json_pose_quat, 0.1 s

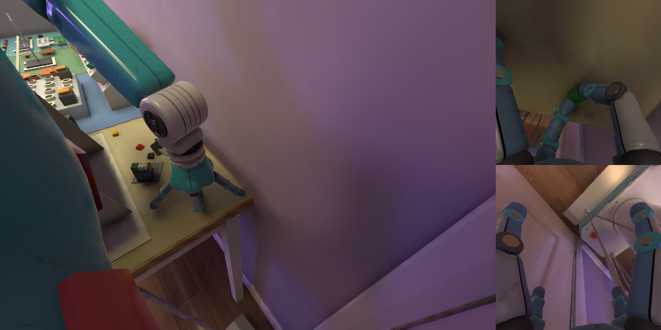R 122 -222 671, -1 0 -100, 0 100 0, 126, tips 0 -73 123, 72 0 123, 0 72 123, -72 0 123. L 238 323 815, 0 0 -100, 54 84 0, 9, tips 0 10 122, 92 0 112, 0 -12 122, -89 0 114. Base. Head 47 45. Camera 131 59 1187, 48 52 -71, 73 -68 0
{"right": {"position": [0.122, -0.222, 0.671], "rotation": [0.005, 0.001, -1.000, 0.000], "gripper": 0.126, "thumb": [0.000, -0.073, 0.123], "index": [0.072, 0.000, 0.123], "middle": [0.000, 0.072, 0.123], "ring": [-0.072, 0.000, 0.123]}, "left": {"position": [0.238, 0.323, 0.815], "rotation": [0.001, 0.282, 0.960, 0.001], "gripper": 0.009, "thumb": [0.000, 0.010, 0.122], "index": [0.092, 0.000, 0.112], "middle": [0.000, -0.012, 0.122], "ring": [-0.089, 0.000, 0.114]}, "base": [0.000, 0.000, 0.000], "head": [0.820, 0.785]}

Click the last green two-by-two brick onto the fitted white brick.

{"left": {"position": [0.236, 0.329, 0.822], "gripper": 0.000, "thumb": [0.000, -0.014, 0.105], "index": [0.088, 0.000, 0.116], "middle": [0.000, 0.022, 0.094], "ring": [-0.086, 0.000, 0.116]}, "head": [0.818, 0.784]}
